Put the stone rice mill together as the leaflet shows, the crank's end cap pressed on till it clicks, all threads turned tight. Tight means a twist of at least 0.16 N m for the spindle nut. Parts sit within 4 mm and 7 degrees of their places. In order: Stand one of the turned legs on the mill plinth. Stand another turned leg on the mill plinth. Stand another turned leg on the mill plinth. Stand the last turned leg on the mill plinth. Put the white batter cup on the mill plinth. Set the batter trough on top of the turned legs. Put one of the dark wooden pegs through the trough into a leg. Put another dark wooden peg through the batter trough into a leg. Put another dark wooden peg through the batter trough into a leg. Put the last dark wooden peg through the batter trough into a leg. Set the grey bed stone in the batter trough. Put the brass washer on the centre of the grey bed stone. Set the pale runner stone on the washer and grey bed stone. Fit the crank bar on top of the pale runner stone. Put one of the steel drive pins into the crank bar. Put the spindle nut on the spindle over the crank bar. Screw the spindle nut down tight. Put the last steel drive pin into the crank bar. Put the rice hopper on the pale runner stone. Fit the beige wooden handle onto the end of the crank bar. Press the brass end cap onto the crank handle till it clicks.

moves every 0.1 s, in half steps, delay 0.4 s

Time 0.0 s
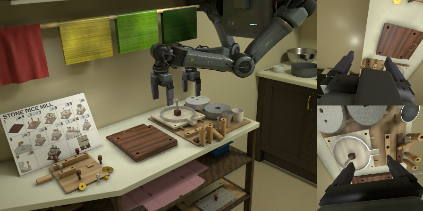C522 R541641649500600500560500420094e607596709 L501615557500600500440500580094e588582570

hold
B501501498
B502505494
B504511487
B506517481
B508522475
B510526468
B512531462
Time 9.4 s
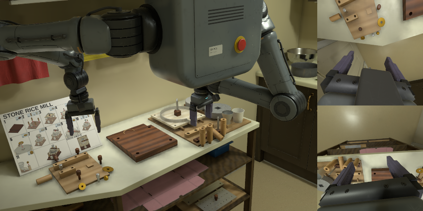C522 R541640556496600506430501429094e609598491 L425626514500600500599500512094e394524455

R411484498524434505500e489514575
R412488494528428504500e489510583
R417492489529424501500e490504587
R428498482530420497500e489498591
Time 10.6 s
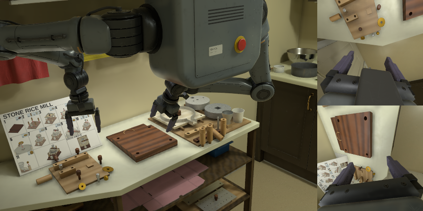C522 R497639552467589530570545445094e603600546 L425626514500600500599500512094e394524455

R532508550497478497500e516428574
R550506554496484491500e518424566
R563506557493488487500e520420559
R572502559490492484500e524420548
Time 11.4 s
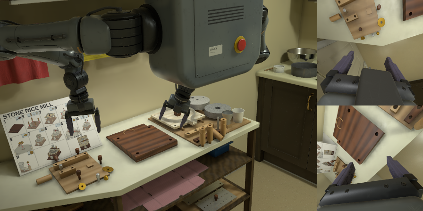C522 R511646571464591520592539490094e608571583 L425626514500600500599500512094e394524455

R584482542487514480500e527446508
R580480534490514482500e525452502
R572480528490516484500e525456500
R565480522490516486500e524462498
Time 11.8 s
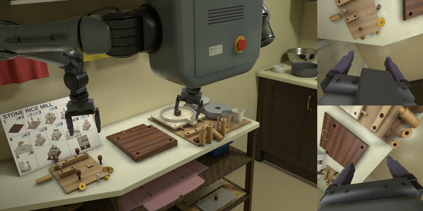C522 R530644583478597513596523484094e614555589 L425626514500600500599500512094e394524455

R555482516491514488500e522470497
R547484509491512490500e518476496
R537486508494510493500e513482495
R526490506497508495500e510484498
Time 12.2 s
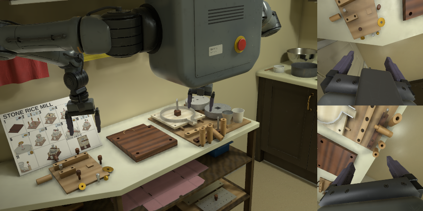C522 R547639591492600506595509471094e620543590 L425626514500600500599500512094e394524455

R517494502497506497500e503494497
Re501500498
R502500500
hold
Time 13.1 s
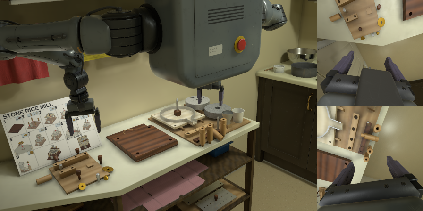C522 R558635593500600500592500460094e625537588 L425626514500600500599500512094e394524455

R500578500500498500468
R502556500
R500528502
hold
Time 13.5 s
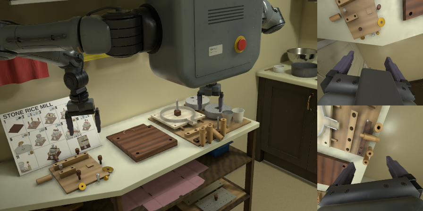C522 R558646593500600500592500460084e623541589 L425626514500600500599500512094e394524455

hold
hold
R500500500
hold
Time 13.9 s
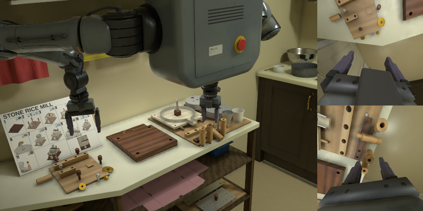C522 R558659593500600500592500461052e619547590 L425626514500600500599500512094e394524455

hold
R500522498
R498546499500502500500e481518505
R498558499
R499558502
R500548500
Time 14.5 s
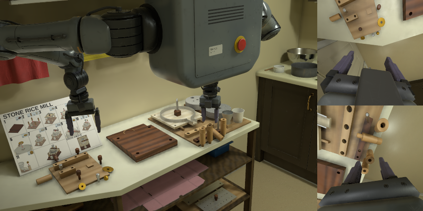C522 R558659593500600500592500461052e619547590 L425626514500600500599500512094e394524455

R500530498
R500514500
hold
hold
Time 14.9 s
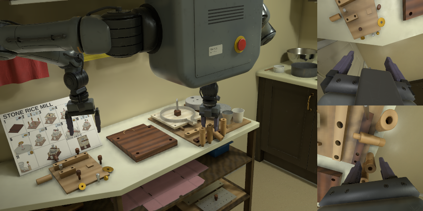C522 R558672593500600500592500460052e615552590 L425626514500600500599500512094e394524455

R500500500500500500460
R500500500500500500460
R500500500500500500460
hold
R500500500500500500460
R500500500500500500469
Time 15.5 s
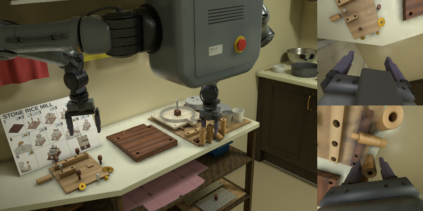C522 R558675593500600500592500460052e613555590 L425626514500600500599500512094e394524455

hold
hold
hold
hold
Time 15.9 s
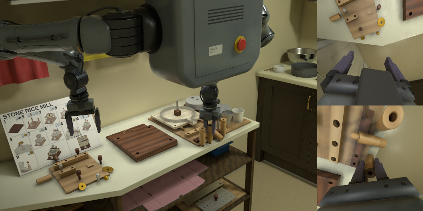C522 R558675593500600500592500460028e613555590 L425626514500600500599500512094e394524455

hold
R493478504
R482456512
R460454530500494500500
R432464543500490500500
R415474549500488500500
R411480548500486500500e418504526
R407484543502484500500
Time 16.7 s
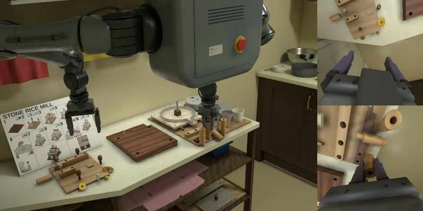C522 R555669595500600500592500461028e614553590 L425626514500600500599500512094e394524455

R404488539502484500500
R402490527500486500500
R399490518500486500500
R399492506502486500500
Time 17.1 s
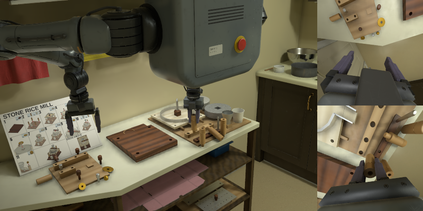C522 R537663605500600500596500471028e600553595 L425626514500600500599500512094e394524455

R398492493502484500500
R402490476500484500500
R404490461500486500500
R414492448502486500500
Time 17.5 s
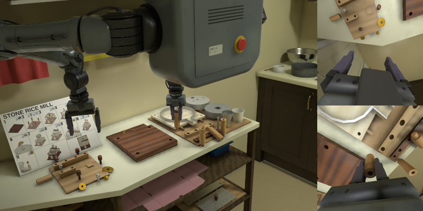C522 R514661611500600500598500482028e579555598 L425626514500600500599500512094e394524455

R421492436502486500500e431498479
R429494426500486500500
R436494421500484500500
R443498415500484500500
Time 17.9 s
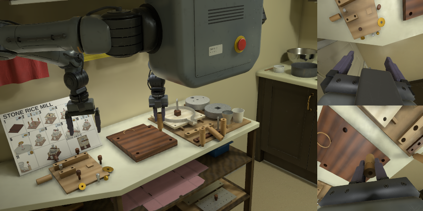C522 R493659604500600500600500493028e559556595 L425626514500600500599500512094e394524455

R450502411500486500500
R456508410500488500500
R463514412500490500500
R474522432
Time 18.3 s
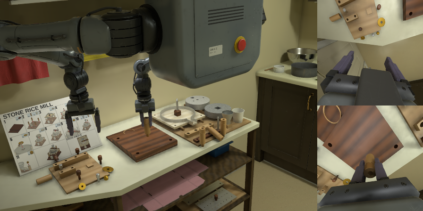C522 R477658587500600501600500505028e545557589 L425626514500600500599500512094e394524455

R484524459
R493516481
hold
hold
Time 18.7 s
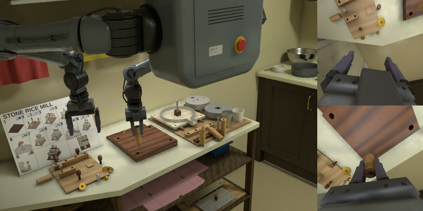C522 R468660568500600501599500514028e534560581 L425626514500600500599500512094e394524455

hold
hold
hold
hold
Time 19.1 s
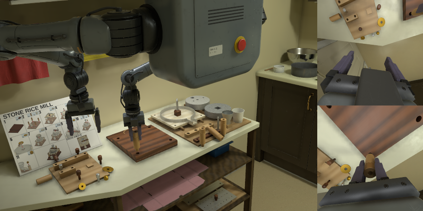C522 R467663564500600501599500514028e531562577 L425626514500600500599500512094e394524455

R500510498
R500520498498500500500
R500526498
R500528500
R500526498
R500522500
R500512500
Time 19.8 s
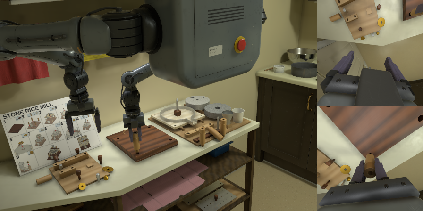C522 R467665564500600501599500514028e531563577 L425626514500600500599500512094e394524455

hold
hold
R500502500500500500517
hold
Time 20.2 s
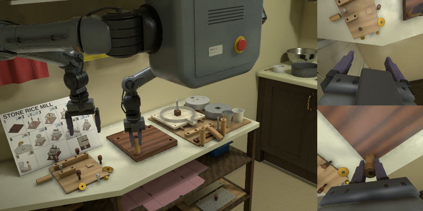C522 R467671564500600500599500514028e530566574 L425626514500600500599500512094e394524455

hold
hold
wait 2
R500500500
hold
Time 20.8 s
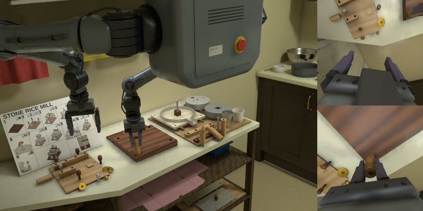C522 R467671564500600500599500514037e530566574 L425626514500600500599500512094e394524455

hold
R500476500
R500448500
R505430503
R516426507500502500506
R543440518500506500500e546470549
R571460530500508500500e565466557
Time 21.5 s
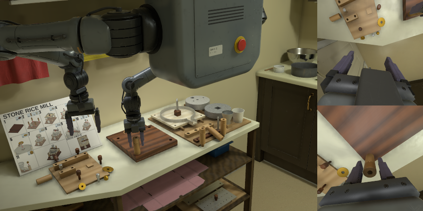C522 R467670564500600500599500514045e530565575 L425626513500600500599500512094e394524455

R591478536500512498500e577468556
R597490537498514499500e588480549
R597498537498514500500e596490539
R598500539500516500500
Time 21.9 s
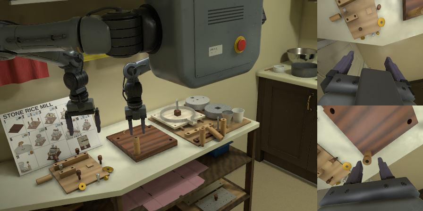C522 R471655566499600501599501512046e537559584 L424626514500600500599500512094e394524455

R598500539500516498500
R598502539500514498500
R598502540500514500500
R598502540500514500500
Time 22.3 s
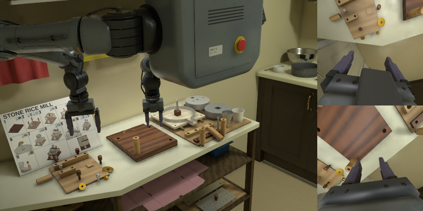C522 R492651574499600500600501502051e556554595 L425626514500600500599500512094e394524455

R598500539500514500500
R595500537498516500500
R598502539498516500500
R598502540500514500500
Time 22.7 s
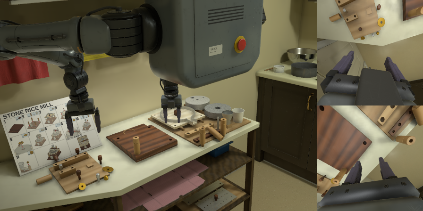C522 R514651583500600501599500490051e579551599 L425626514500600500599500512094e394524455

R598500539500514500500
R598502539500514500500
R598504539500514500500
R596506539500514500500
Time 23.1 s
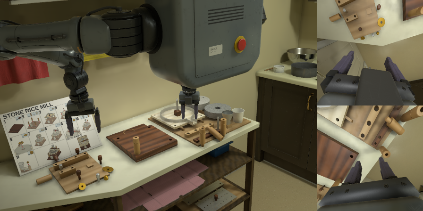C522 R536652592500600500598500478051e601548597 L425626514500600500599500512094e394524455

R593512538500512500500
R588520533500510500500
R566528526
R539532517
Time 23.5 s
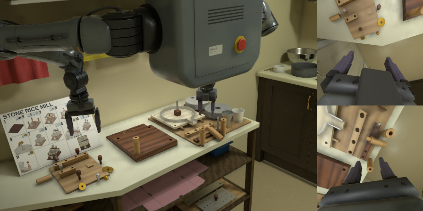C522 R558652600499600500595501468051e619542591 L425626514500600500599500512094e394524455

R516520508
hold
hold
hold
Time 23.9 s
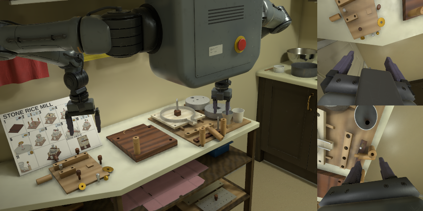C522 R576656608499600500592501461051e629539585 L425626514500600500599500512094e394524455

R500500500
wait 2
R500522500500502498500
R500546502
R498558500
R500560500e472528511
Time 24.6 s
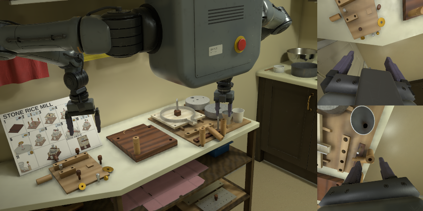C522 R578659609499600500592501461051e629540585 L425626514500600500599500512094e394524455

R500548500e476520510
R498530500
R500514500
R502504500
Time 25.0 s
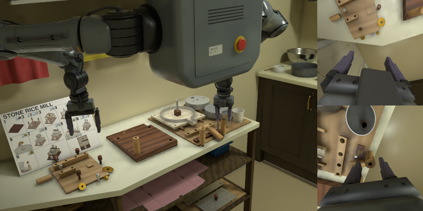C522 R578667609500600500592500460051e625544587 L425626514500600500599500512094e394524455

hold
R500500500500500500460
R500500500500500500460
R500500500500500500460
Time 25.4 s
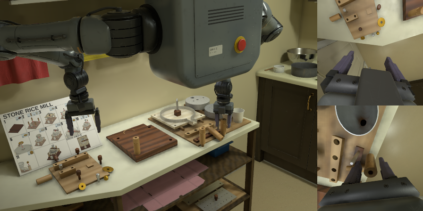C522 R578675609500600500592500460051e621548588 L425626514500600500599500512094e394524455

hold
hold
R500500500500500500464
hold
hold
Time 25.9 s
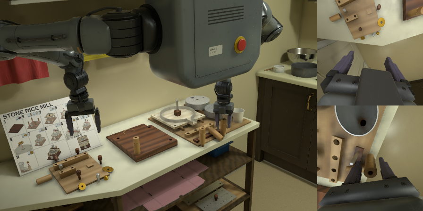C522 R578675609500600500592500460050e621548588 L425626514500600500599500512094e394524455

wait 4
R500476500
R496452499500498500500
R481432496500492500500
R461426491500484500500
